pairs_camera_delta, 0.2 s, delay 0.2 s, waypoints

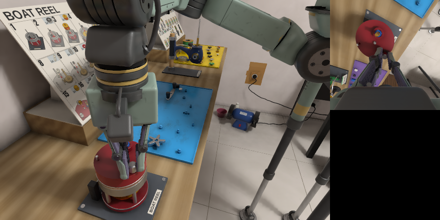R -55 86 326, -1 84 55, 99 -5 10, 13. Camera 387, 1 -84 -55

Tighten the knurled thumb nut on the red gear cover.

position x=-1 y=+0 z=+0 rotation rx=-0.3 ry=+23.1 rz=+15.1 grip=-13
